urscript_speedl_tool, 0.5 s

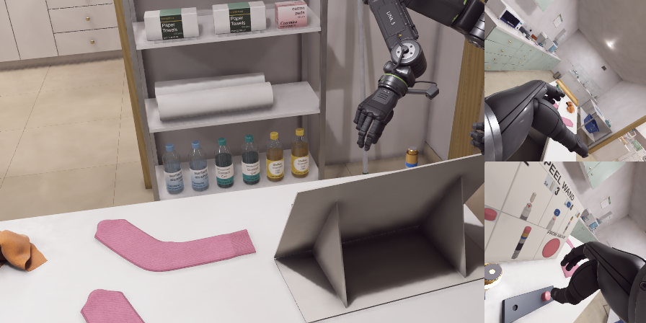R 246 612 1105, -28 96 -7, -57 -23 -79, 40, tips 12 13 104, 20 66 105, 5 66 105, -8 34 55, -18 33 50. L 381 430 840, -73 0 69, 68 -5 73, 81, tips 13 10 103, 18 -89 104, 3 -89 105, -11 -90 102, -24 -88 86. Camera 1613, -3 50 86, 100 6 0

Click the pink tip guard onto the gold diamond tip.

speedl(in_tool([-0.073, 0.028, 0.102, -0.20, -0.06, -0.59]), a=5) # right
rq_move(127) # right
set_thumb([0.000, 0.000, 0.000]) # right
set_index([0.000, 0.000, 0.000]) # right
set_middle([0.000, 0.000, 0.000]) # right
set_ring([0.000, 0.000, 0.000]) # right
set_little([0.000, 0.000, 0.000]) # right
speedl(in_tool([0.000, 0.000, 0.000, 0.00, 0.00, 0.00]), a=5) # left
rq_move(0) # left
set_thumb([0.000, 0.000, 0.000]) # left
set_index([0.000, 0.000, 0.000]) # left
set_middle([0.000, 0.000, 0.000]) # left
set_ring([0.000, 0.000, 0.000]) # left
set_little([0.000, 0.000, 0.000]) # left
